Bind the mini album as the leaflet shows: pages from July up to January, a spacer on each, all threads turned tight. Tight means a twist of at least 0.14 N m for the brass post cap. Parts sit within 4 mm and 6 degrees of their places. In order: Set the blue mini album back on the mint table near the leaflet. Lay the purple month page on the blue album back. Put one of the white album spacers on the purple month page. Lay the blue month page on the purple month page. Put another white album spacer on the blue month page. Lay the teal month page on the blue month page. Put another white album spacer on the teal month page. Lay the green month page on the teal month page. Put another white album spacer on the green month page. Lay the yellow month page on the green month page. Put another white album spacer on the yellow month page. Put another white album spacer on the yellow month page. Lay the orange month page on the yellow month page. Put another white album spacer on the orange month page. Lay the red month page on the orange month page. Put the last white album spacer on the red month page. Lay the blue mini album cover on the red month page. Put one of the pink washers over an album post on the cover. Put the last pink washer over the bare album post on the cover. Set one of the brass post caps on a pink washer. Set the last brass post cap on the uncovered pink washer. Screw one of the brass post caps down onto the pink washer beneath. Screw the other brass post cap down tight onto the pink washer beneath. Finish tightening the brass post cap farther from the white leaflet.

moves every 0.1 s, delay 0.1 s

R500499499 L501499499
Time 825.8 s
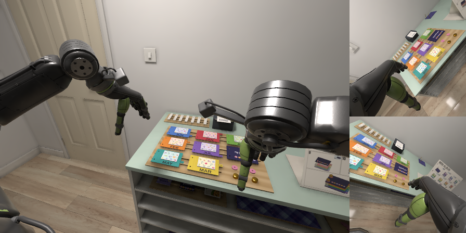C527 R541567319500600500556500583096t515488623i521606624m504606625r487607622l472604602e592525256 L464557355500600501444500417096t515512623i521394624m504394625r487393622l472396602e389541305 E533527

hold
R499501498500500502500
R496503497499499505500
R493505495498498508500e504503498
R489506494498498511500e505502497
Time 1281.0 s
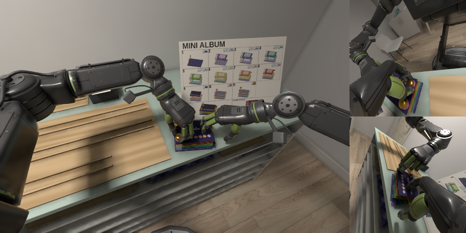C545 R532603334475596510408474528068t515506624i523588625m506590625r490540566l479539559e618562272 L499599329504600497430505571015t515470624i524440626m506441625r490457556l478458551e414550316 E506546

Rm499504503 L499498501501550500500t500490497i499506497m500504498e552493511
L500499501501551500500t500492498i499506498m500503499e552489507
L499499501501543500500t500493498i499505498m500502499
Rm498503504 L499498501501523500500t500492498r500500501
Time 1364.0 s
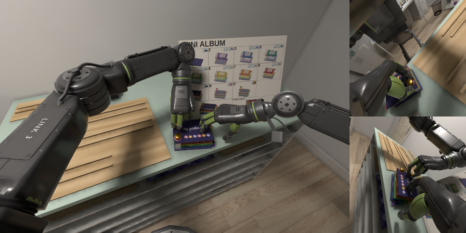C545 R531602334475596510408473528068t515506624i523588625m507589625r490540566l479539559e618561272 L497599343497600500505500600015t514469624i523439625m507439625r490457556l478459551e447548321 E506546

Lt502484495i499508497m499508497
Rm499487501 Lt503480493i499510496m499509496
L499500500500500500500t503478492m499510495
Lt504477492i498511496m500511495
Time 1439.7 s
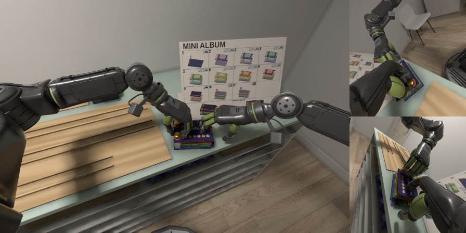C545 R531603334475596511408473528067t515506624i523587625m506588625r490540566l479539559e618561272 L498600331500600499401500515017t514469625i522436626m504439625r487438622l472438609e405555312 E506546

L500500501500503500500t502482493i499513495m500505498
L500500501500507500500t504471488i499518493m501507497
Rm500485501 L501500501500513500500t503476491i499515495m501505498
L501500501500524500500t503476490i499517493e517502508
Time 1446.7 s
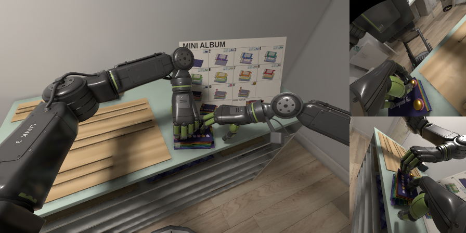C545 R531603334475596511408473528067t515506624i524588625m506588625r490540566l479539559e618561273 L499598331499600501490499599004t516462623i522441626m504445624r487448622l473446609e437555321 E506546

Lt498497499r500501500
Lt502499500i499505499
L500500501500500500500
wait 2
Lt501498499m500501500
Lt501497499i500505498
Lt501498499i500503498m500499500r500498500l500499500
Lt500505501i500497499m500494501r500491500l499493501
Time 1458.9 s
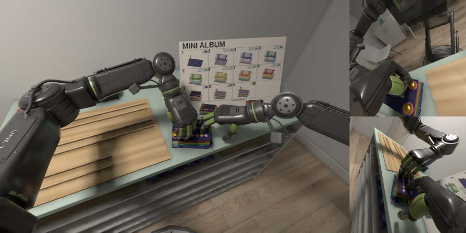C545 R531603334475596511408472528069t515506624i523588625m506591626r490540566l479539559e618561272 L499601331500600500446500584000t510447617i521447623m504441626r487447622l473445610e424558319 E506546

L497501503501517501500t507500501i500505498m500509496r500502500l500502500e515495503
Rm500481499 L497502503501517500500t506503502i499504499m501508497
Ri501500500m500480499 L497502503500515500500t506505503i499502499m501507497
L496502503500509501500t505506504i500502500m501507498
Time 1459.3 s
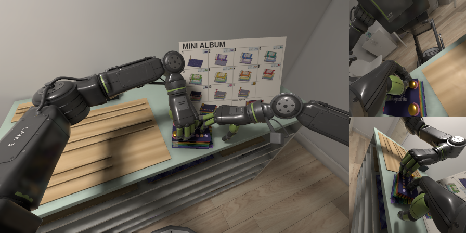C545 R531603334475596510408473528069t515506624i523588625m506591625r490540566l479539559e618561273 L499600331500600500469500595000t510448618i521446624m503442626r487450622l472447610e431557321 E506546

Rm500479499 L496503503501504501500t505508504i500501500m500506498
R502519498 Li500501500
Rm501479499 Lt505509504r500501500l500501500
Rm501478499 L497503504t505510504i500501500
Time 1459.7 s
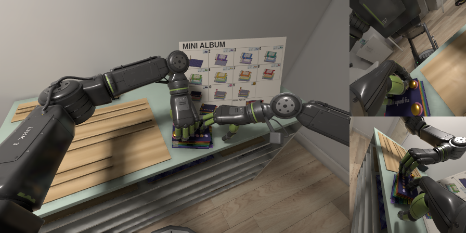C545 R531603335475596510408473528068t515506624i524588625m506590625r490540566l479539559e618562273 L499600331500600500478500598000t510449619i521445625m504443627r487450622l473448610e433557321 E506546

hold
L496503504500499501500t505511504i501500500
Rm499479499 Lm500505498
Lt505511505i500499500
Ri499499500m499480500 Lm500502498r500498500l500499500
Lm501501498r500493500l500493500
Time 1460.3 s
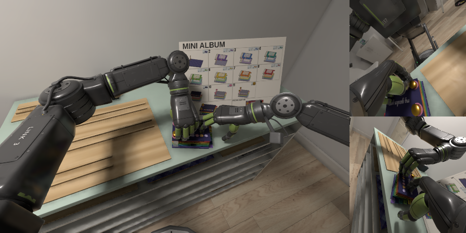C545 R531603335475596510408473528067t515506624i524588625m507586624r490540566l479539559e618562273 L499600331500600500478500598000t510450620i521445625m503443627r487451622l472449610e433557321 E506546

Rm499482501 Lt505513505l500494500
Rm499483501 Lt506516505l500495500
Rm499484502 Lt507519506m500502499l500498500
Lt509521506
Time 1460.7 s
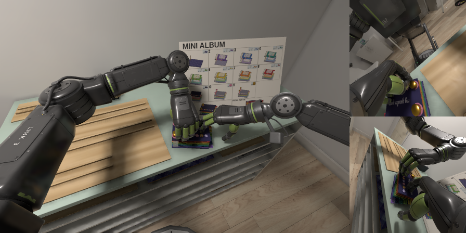C545 R531603334475596510408473528066t515506624i523587625m506585624r490540566l479539559e618561273 L499600331500600500478500598000t511450620i521444625m504442626r487444622l472443610e433557321 E506546

R503520498m500485502 Lt509523507
Rm500485502 Lt510524506
Rm500485501 Lt510524506
Rm499484501 Lt510523505
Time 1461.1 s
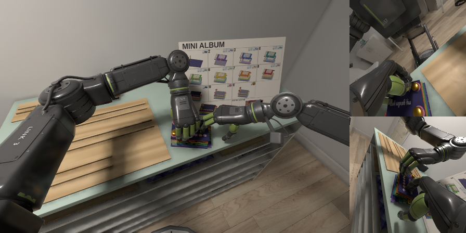C545 R531603335475596511408473528067t515506624i523587625m507588626r490540566l479539559e618561273 L499600331500600500478500598000t514458623i521444625m504444626r487444622l472442610e433557321 E506546

Lt509520504
Rm499483500 Lt509520504
hold
hold
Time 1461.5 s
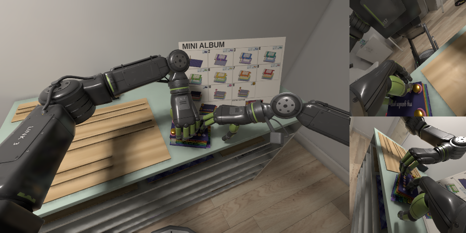C545 R531603335474596511408472528068t515506624i523587625m507589626r490540566l479539559e618562273 L500599331500600500478500598003t516462624i521444625m504444626r487444622l472442610e433557322 E506546

Rm499481499 Lt507518503
Lt507515502
Lt506514502
Lt506513502
Lt506512502
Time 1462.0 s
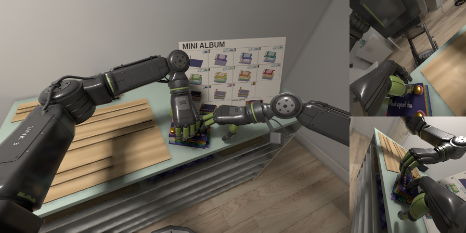C545 R531603335475596511408473528067t515506624i523587625m506587624r490540566l479539559e618562273 L499600331500600500478500598007t516466626i521444625m504444626r487444622l472442610e433557321 E506546

Lt505511502
Lt505510501
Ri501500500 Lt505509501
Lt504509501
Rm500484501 L496505504t504508502
Lt504508502
Rm500485502 Lt504507502
Lt504507501
Lt504507501
Rm499485502 L497501503t504516500i500491500m500491499r500491500l500491500
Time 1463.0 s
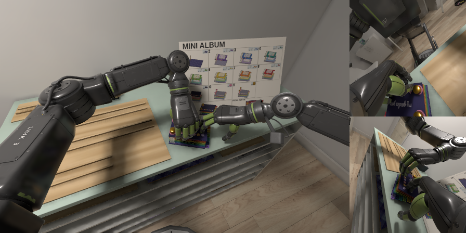C545 R531603334475596511408473528067t515506624i524587625m507587625r490540566l479539559e618561273 L499600331499600500478500598006t515465625i521444625m504444626r487444622l472442610e433557321 E506546

L499494502t504523500i500486501m500486500r501489499l500490500
L500490502500497501500t504525499i500487500
Rm499486502 L499492503500492501500t503522499r500492500l500492499
L499497502500488501500t503513499
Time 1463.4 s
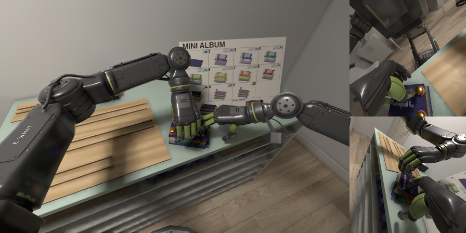C545 R531603334475596511408473528067t515506624i524587625m506587625r490540566l479539559e618561273 L500597331499600500475500597038t517484625i521431625m504431626r488434621l472432610e434556321 E506546

L499498502500485500500t499497500l500496500e487496499
R502519498 L500497502500483500500t497488501
Rm500488502 L500496502499483500500t497487501
R502519498m500488502 L500497502499483500500t498491500
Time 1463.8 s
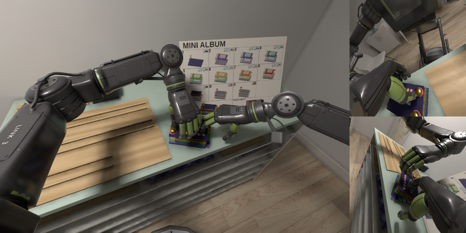C545 R531602334475596510408473528066t515506624i524587625m506586625r490540566l479539559e618561272 L500596331498600500454499589038t517483624i521430625m504430626r487430622l472427609e429554320 E506546

L499499502499482501500
L498499503500482501500
Rm499489502 L498499503500483500500
L498499503499483500500
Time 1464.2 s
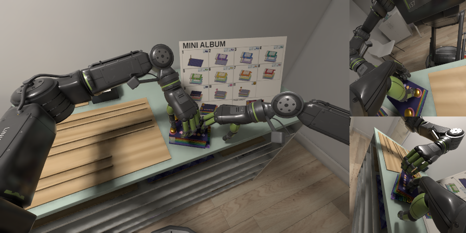C545 R531602334475596510408473528066t515506624i524587625m507586625r490540566l479539559e618561272 L500595331498600499432499573032t515477624i521430625m504430626r487430622l472427609e422555319 E506546

L497500503499483500500
Rm499490502 L496500505500485500500e485497495
L494500508500489500500e488495496
L492500511500493500500
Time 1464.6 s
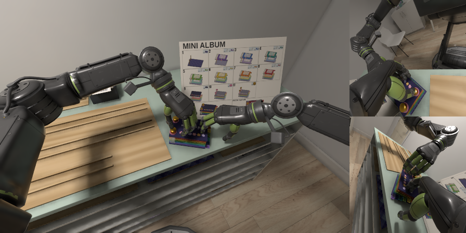C545 R532603334475596510408473528067t515506624i524587625m506587625r490540566l479539559e618562272 L498595333498600498417500555032t515477624i521430625m504430626r487430622l472427609e415555317 E506546

L490500512
Rm500491502 L491499512
hold
hold
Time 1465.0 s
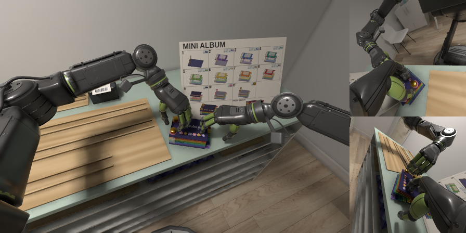C545 R532603334475596510408473528067t515506624i524587625m506587625r490540566l479539559e618561272 L495595337499600498414500552032t515477624i521430625m504430626r487430622l472427609e413554316 E506546

hold
Rm499492502
Lt500498500i500501500m500501499r500501500l500501500
L500505500t500496499m500502499
L500510499t499498500m500501500
L500511499t500496499i500502500m500501500
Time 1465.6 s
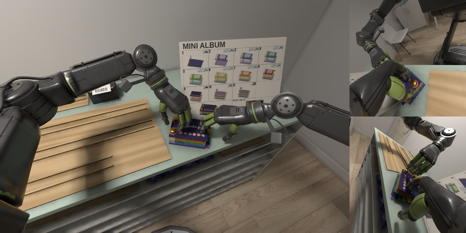C545 R532603334475596510408473528067t515506624i524587625m506587625r490540566l479539559e618561272 L495596337499600498415500552030t516475624i521431625m504431625r487430622l472428609e413555316 E506546

Rm500492502 L500509501t500501500i500501500
L500507501
L500505501t500502501i500499500
L500503501
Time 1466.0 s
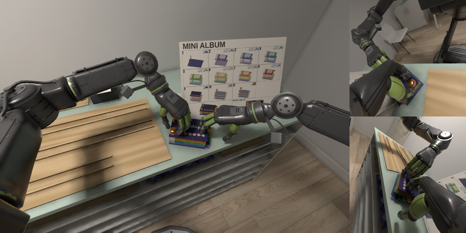C545 R532603334475596510408473528067t515506624i524587625m506587625r490540566l479539559e618561272 L495600337498600498415500552027t515474624i521432625m504432625r487431622l472428609e413557316 E506546

Rm499493502
hold
Rm499493503
Ri499500500 Lt500496500i500502500m500503500r500504500l500504500
Lt500488500i500511500m500511500r500512500l500512500
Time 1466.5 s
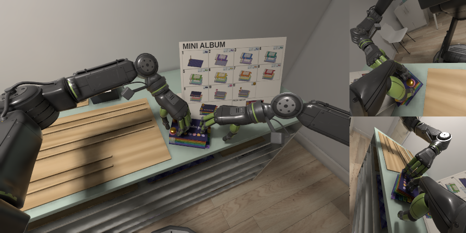C545 R532603334475596510408473528067t515506624i524588625m506588625r490540566l479539559e618561272 L495601337498600498415500552028t515475625i521431625m504432625r487431622l472428609e413557316 E506546

L499500502t500489500
Lt500495500i500507500m500505500r500506500l501506500
Lt500494498r500504500l501504500
Lt502480493i499511496m500503498
L499500501500502500500t503469486i499517493m500507496
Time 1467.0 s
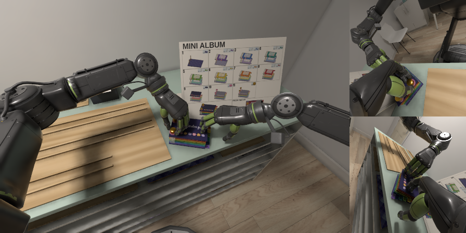C545 R532603334475596510408473528067t515506624i523588625m506588625r490540566l479539559e618561272 L495601337498600498415500552016t515469625i521437626m504440625r487442622l473439610e413557316 E506546

L500500501500506500500t503469487i499518493
L501500501500511500500i499520493m501508497r500501500l500501500
L501500501500514500500t503470487
L501500500499516500500t502471487
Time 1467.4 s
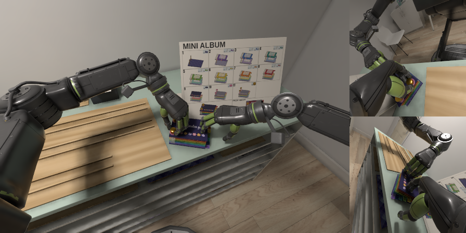C545 R532603334475596510408473528067t515506624i523588625m506588625r490540566l479539559e618561272 L495601337498600499419499559013t516466624i522437626m503440625r487444622l473442610e415558317 E506546

L501500500500517500500t501472488e517497506
L501500500500517500500t500474489i498519493m500506497
Rm500493504 L500500500500514500500t499475490i498518493m500505498
L500500500500509500500t497477491
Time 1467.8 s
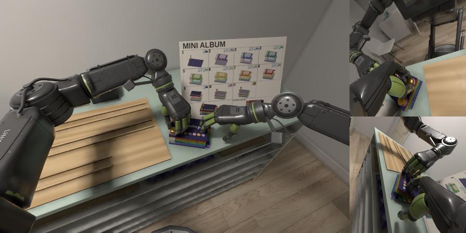C545 R532603334475596510408473528067t515506624i523588625m506588625r490540566l479539559e618561272 L495600337498600499436499577012t519466624i522436626m504442625r487444622l473442610e421557319 E506546

L500500500500506500500
Rm499493503 L500500500499506500500i499518494m501503499
L500500500499506500500t496478492
L500500500500506500500
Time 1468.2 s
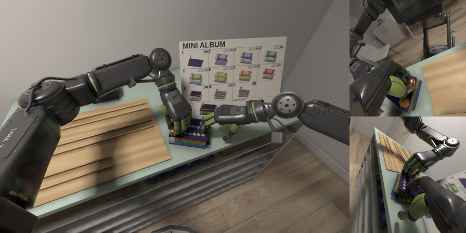C545 R532603334475596510408473528067t515506624i523588625m507588626r490540566l479539559e618561272 L495600337498600499445500583012t519466624i521436626m504442625r487445622l473442610e424557319 E506546

L500500500500506500500t495478492
L500501500500506500500t494480492i499516494
Rm499493502 L500501500500506500500
L500501500500506500500
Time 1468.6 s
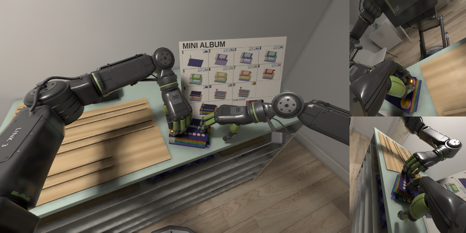C545 R532603334475596510408473528067t515506624i523588625m506588626r490540566l479539559e618561272 L495600337497600499452499588012t518467625i522436626m504442625r487445622l473442610e427557320 E506546

L500500501500506500500t495477491
L500500501500506500500t496475490i498517494m500504498
L500501500500510500500
L500501500500514500500e514496503
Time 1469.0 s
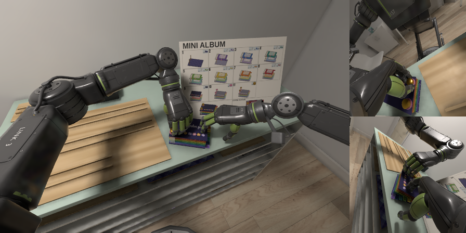C545 R532603334475596510408473528067t515506624i523588625m506588625r490540566l479539559e618561272 L495600337497600500460499592012t517467624i522437626m504442625r487445622l473442610e429557320 E506546

L500501500499513500500t496475490i498518493m501504498
L500501500499509500500
L499500500500506500500
L498500501501506500500t506477492i499518494m500502500
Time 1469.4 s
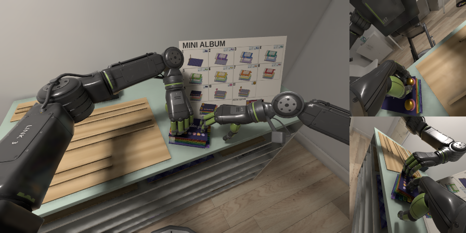C545 R532602334475596510408473528067t515506624i523588625m506588625r490540566l479539559e618561272 L495600337497600499476500597009t509465623i521437625m504444623r487445622l473442610e433556321 E506546

L498500501500506500500
L498500501500506500500
L499500500500510500500t506480492i500516494m500501499e508493501
L499501500500514500500t505482493i500515495m501500500e511489501
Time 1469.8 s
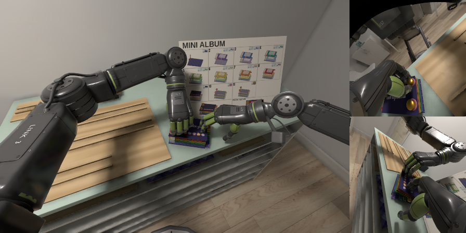C545 R531602334475596510408473528068t515506624i523588625m506589625r490540566l479539559e618561272 L495600337497600500484500599009t511465624i520436626m504444624r487445622l473442610e435555321 E506546

L499501500500511500500t505483494m500499500
Li499516495m500498501e503491501
Lt503482493i499517494
hold
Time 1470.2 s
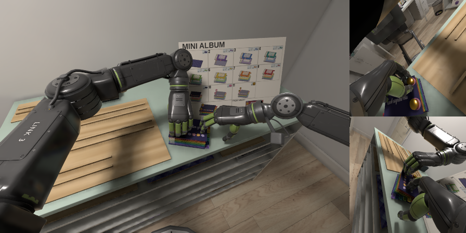C545 R531603334475596510408473528068t515506624i523588625m506588625r490540566l479539559e618561272 L495601337497600500498499600011t514466624i521436626m504444624r487445622l473442610e439552321 E506546

Lt503480493m500501500
Rm500492502 Lt503479492m500503498
Lt503481494i500515495
Lt501492498i500506499m500501500
L497501500t500501500i500499500m500498501r500499500l500499500
Lt500503500i500497500m500495501r500497500l500497500
Rm499491503 L497501499t500504500i500495500m500493501r500495500l500495500
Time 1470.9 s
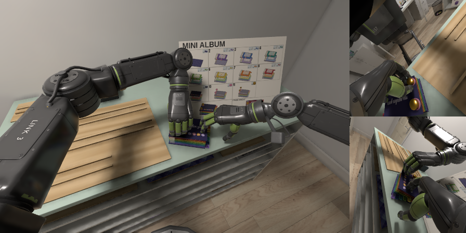C545 R531603334475596510408473528068t515506624i523588625m507588625r490540566l479539559e618561272 L495600337497600500499500600012t513467624i520436626m504444624r487444622l473442610e438551321 E506546

Lt501508500i500492500m500488501r500491499l499487500
Lt503508500i500497500r500491500
L499501501500497500500t504508500r500491500l500492500
L499500502500492500500i501502499
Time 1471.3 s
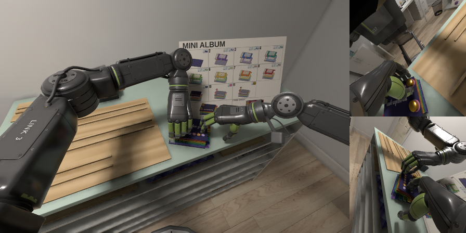C545 R532603334475596510408473528067t515506624i523588625m506588625r490540566l479539559e618561272 L495600336497600501499499600028t513474624i520429626m504433625r487436621l472431610e438551322 E506546

L499500502499480500500t502504500
L499500501499469500500t501500500
L499500501500463500500t500498500e467499496
L499500501500462500500t499497500
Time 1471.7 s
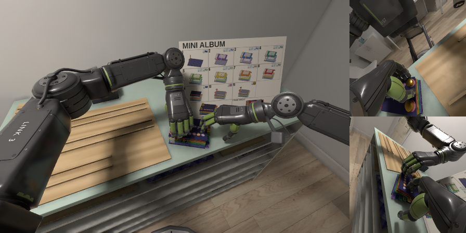C545 R531603334475596510408473528067t515506624i523588625m506588625r490540566l479539559e618561272 L495601336497600500471499596033t516479624i521431625m504431625r487431622l472429610e431552321 E506546

L499499501499462500500t499500500i500499500
L499499501499463500500t500494499i500503500m500502500
L499499501499475500500t501488497i500506499m500504499
Lt500498500i500499500m501500500
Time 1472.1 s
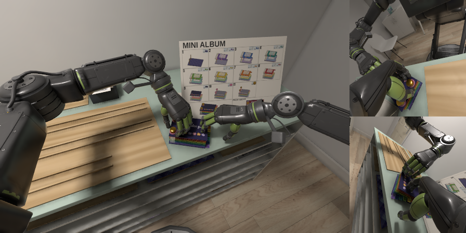C545 R532602334475596510408473528067t515506624i523588625m506588625r490540566l479539559e618561272 L495600336498600498423499564030t515476624i521431625m504431625r487431622l472429610e416552317 E506546

Lt499503501i500498500m500499500
L501500500500500500500t499506502
Lt499503501i500499501
Lt500501500
